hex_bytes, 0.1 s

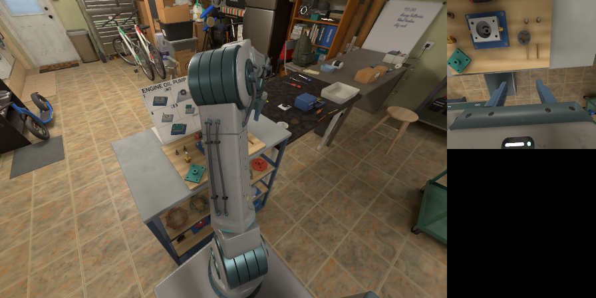R 115 436 613, 0 100 0, 80 0 60, 61. Base. Camera 643, 0 70 71, 100 0 0

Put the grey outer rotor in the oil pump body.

90382A881800800800719800800800
